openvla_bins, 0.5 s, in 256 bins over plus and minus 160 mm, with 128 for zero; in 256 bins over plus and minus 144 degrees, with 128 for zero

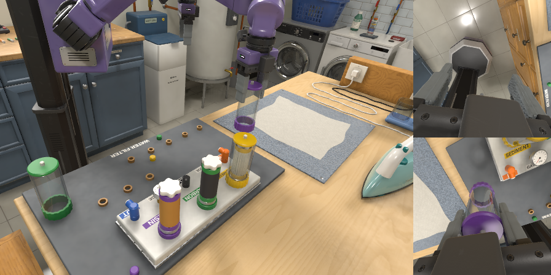R 116 -114 704, -8 82 56, -84 25 -48, 55. L -83 -383 1014, -9 82 56, 22 57 -79, 94. Base. Camera 509, 8 -82 -56

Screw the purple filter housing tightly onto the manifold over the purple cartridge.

62 140 45 132 92 103 132 128 128 128 128 128 128 255 128 128 128
